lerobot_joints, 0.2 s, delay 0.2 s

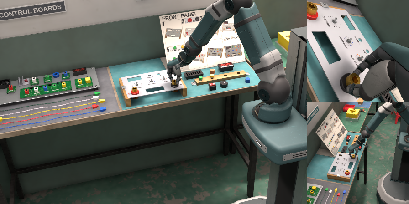R joints 65 27 118 -1 1, 300 -479 78, 1 1 -100, 41 -91 0, 9, tips 13 31 124, 17 65 125, 7 45 69. Torso joints 587. Base. Camera 742 1171 1117, -16 -81 -56, -97 24 -6
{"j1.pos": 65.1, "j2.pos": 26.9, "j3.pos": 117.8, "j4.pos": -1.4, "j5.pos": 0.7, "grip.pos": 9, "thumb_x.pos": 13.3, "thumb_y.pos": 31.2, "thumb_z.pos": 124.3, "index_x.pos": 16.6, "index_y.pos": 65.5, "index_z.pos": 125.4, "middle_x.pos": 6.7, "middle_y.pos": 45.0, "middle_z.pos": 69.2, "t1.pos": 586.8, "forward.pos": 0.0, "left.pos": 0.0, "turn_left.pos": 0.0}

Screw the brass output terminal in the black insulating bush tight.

{"j1.pos": 65.0, "j2.pos": 26.9, "j3.pos": 117.8, "j4.pos": -1.4, "j5.pos": 0.8, "grip.pos": 17, "thumb_x.pos": 14.7, "thumb_y.pos": 26.2, "thumb_z.pos": 124.3, "index_x.pos": 14.9, "index_y.pos": 69.6, "index_z.pos": 125.4, "middle_x.pos": 6.7, "middle_y.pos": 45.0, "middle_z.pos": 68.4, "t1.pos": 586.8, "forward.pos": 0.0, "left.pos": 0.0, "turn_left.pos": 0.0}
